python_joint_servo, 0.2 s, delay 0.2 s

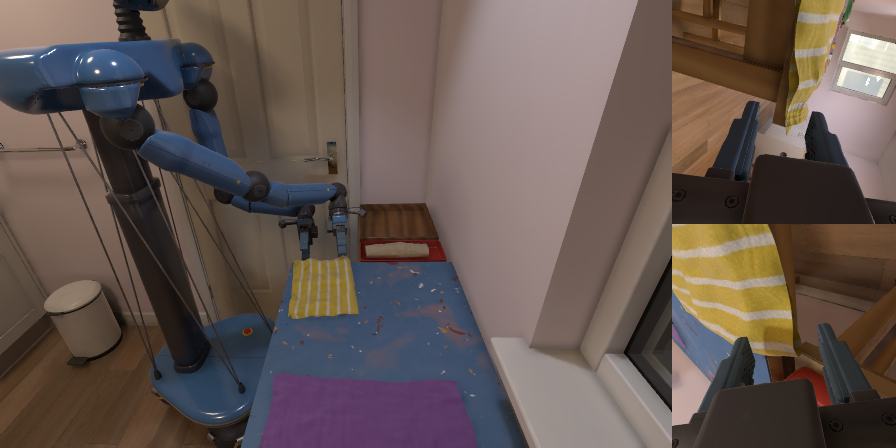R joints -38 44 33 -39 -101 -149, 562 -19 829, 10 -71 -70, -9 69 -72, 58. L joints -1 -3 85 74 -82 -6, 429 -3 821, 9 -96 -28, 2 -28 96, 43. Torso joints 663. Base. Camera 637 -1027 1504, -8 87 -48, 100 6 -5
right.servo_j([-0.657, 0.772, 0.571, -0.687, -1.761, -2.605])
right.gripper.move(0.058)
left.servo_j([-0.018, -0.051, 1.491, 1.300, -1.427, -0.098])
left.gripper.move(0.043)
torso.move(0.663)
base.move(0.000, 0.000, 0.000)

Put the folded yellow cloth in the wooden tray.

right.servo_j([-0.664, 0.865, 0.329, -0.738, -1.683, -2.523])
left.servo_j([-0.069, -0.037, 1.468, 1.326, -1.378, -0.093])
left.gripper.move(0.040)
